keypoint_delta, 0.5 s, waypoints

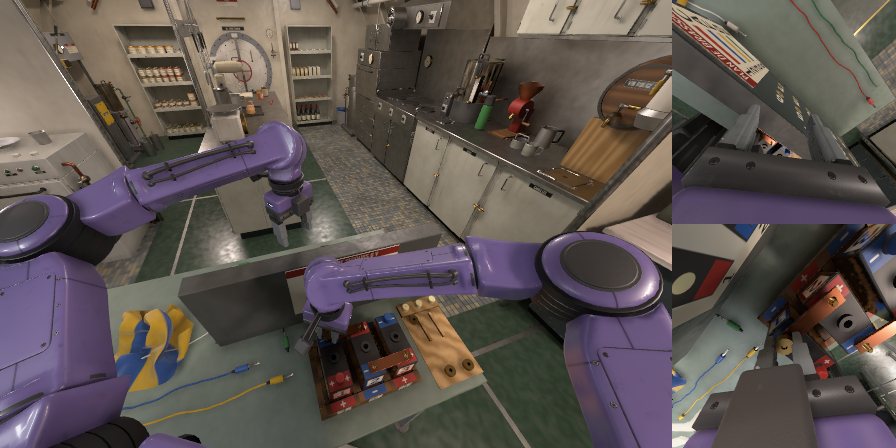R -18 549 234, -1 100 0, 96 1 -29, 24. L -99 370 399, 0 100 0, 65 0 76, 66. Base. Head 12 41. Camera 693, 0 65 76, 100 0 0

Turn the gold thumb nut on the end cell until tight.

R500500500499500450503500547 L501500500 B500500500
